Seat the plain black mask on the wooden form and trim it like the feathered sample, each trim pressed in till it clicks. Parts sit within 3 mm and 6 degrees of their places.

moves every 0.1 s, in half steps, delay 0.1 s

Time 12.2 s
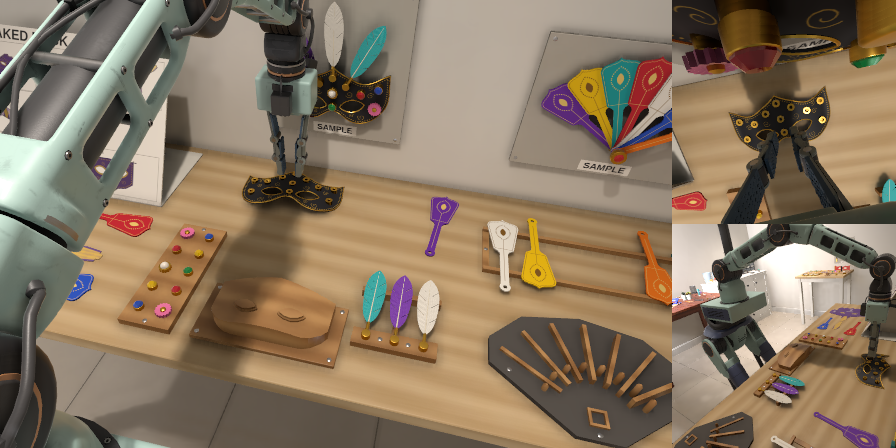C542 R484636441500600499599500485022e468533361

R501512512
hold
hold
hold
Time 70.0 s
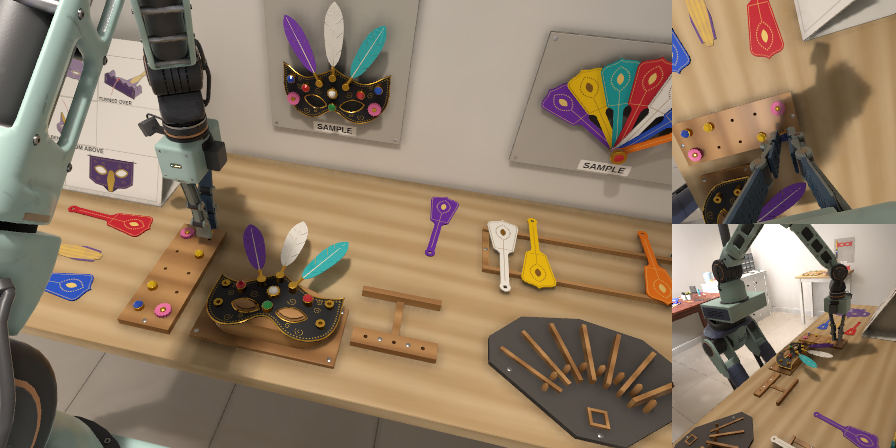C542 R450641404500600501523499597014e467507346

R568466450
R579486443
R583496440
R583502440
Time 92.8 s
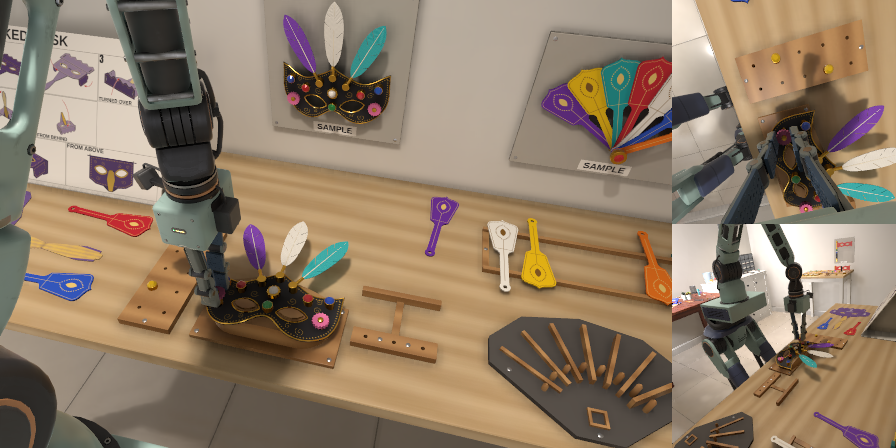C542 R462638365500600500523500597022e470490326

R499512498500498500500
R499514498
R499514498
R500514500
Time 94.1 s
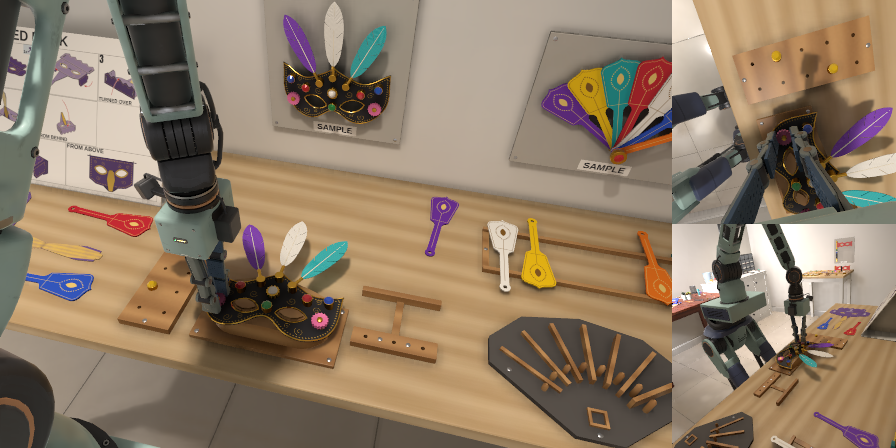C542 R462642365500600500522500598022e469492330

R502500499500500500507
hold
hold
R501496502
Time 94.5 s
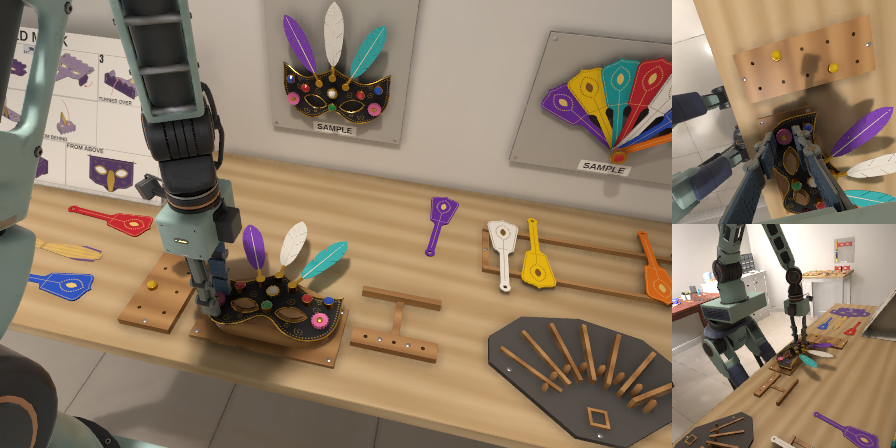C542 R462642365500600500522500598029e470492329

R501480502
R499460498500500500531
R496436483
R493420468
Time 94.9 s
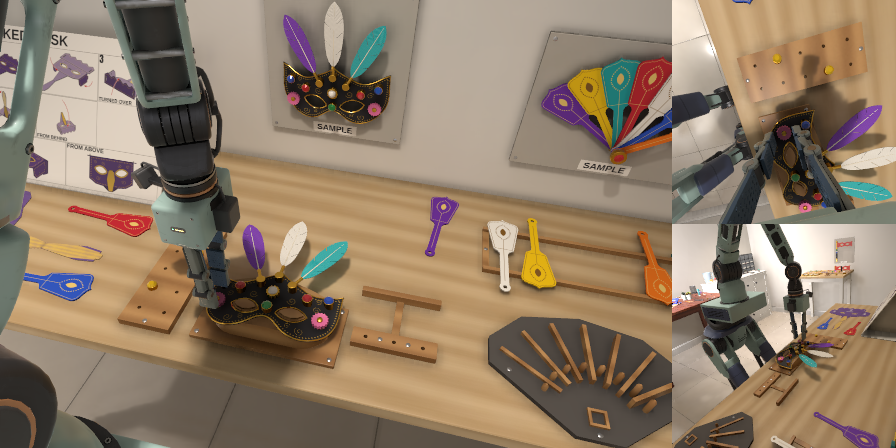C542 R462636364500600500522500598034e470489325

R490422452
R486434439
R489452447
R492468462
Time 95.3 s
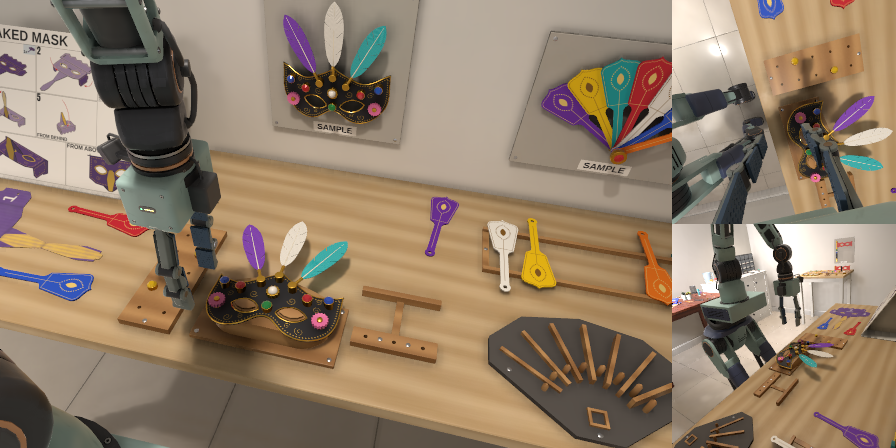C542 R459620354501600501522499598060e464478306

R496486483
hold
hold
hold
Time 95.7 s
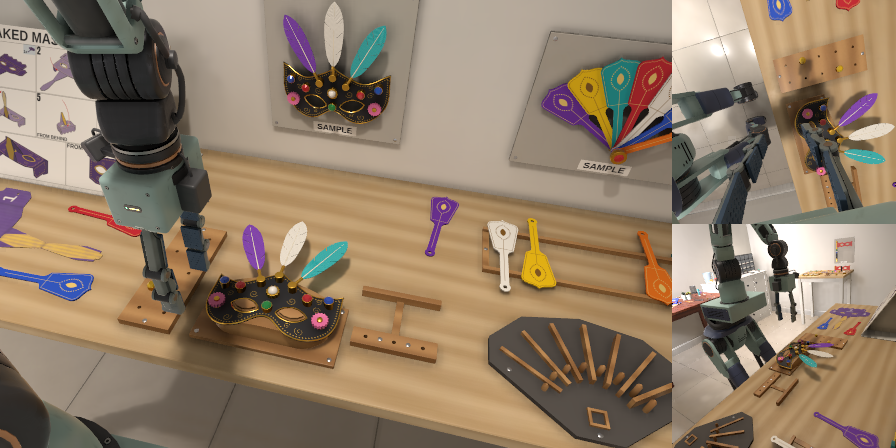C542 R459617350500600500522499598060e460476298

hold
hold
hold
hold
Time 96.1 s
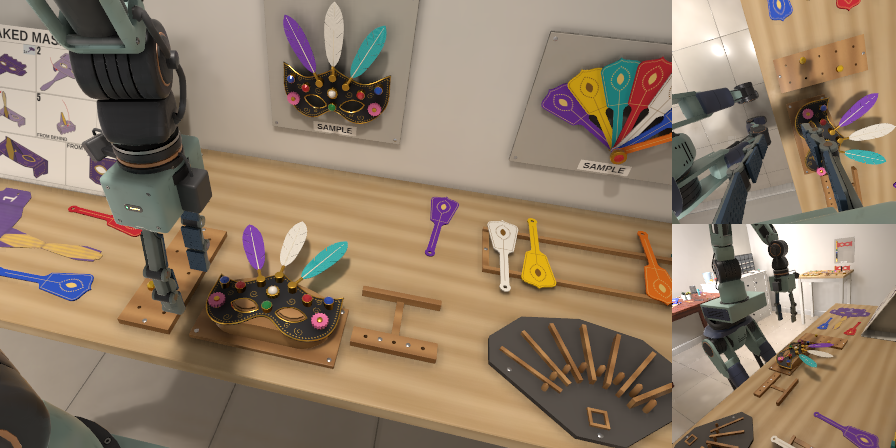C542 R459617350500600500522500598060e460476298

hold
hold
hold
hold
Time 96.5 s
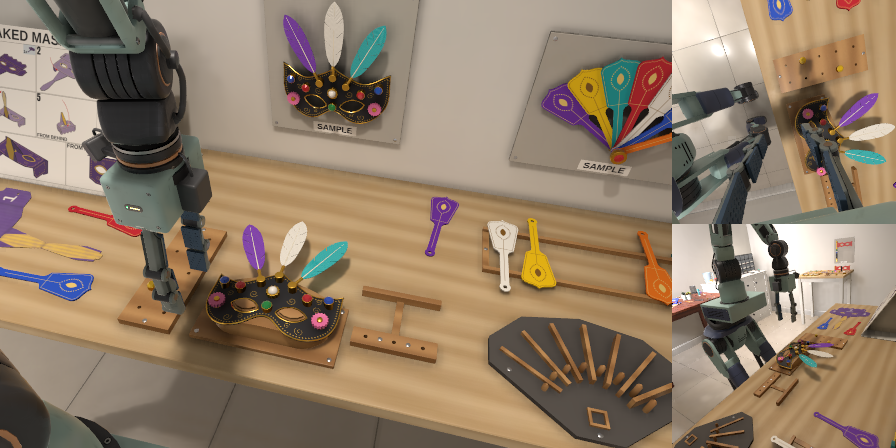C542 R459617350500600500522500598060e460476299

done
